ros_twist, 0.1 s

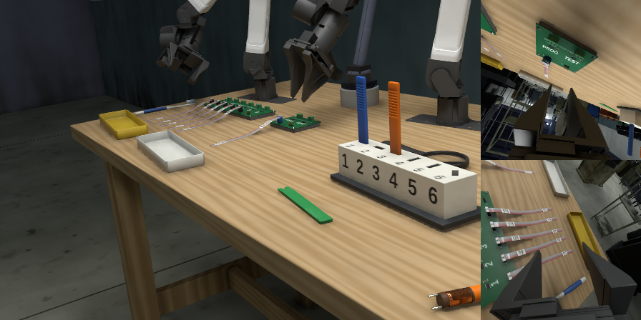R 295 -366 119, 71 44 -55, 70 -38 60, 75. L 251 33 77, 71 -14 -69, 1 98 -19, 32. Camera 1161 946 334, -59 -75 -30, -76 64 -10

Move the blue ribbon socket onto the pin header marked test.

right_twist: {linear: {x: 0.000, y: 0.000, z: 0.000}, angular: {x: 0.00, y: 0.00, z: 0.00}}
right_gripper: {position: 0.075}
left_twist: {linear: {x: -0.022, y: -0.090, z: -0.034}, angular: {x: 0.67, y: -0.03, z: -0.44}}
left_gripper: {position: 0.032}
